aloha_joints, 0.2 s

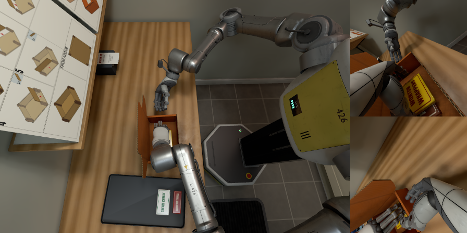R joints 28 56 -42 118 67 -47 126, 602 -144 108, 6 97 -23, 51 -22 -83, 47, tips 13 19 134, 25 82 136, 6 82 136, -11 83 132. L joints 64 41 -77 104 75 -42 -15, 601 -4 54, 9 -2 -100, -4 100 -2, 104, tips 9 12 132, 25 -114 134, 7 -114 134, -11 -115 131. Torso joints 787. Base. Camera 570 160 814, -4 -34 -94, -100 4 3
[1.113, 0.711, -1.342, 1.814, 1.314, -0.736, -0.267, 1.00, 0.009, 0.012, 0.132, 0.025, -0.114, 0.134, 0.007, -0.114, 0.134, -0.011, -0.115, 0.131, 0.482, 0.979, -0.728, 2.051, 1.170, -0.815, 2.192, 0.45, 0.013, 0.019, 0.134, 0.025, 0.082, 0.136, 0.006, 0.082, 0.136, -0.011, 0.083, 0.132, 0.787, 0.000, 0.000, 0.000]

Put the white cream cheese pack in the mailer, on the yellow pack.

[1.166, 0.767, -1.300, 1.880, 1.378, -0.786, -0.248, 1.00, 0.009, 0.013, 0.131, 0.025, -0.115, 0.133, 0.007, -0.116, 0.133, -0.011, -0.117, 0.130, 0.482, 0.979, -0.728, 2.052, 1.169, -0.815, 2.193, 0.45, 0.014, 0.020, 0.134, 0.025, 0.082, 0.136, 0.006, 0.082, 0.136, -0.011, 0.083, 0.132, 0.787, 0.000, 0.000, 0.000]
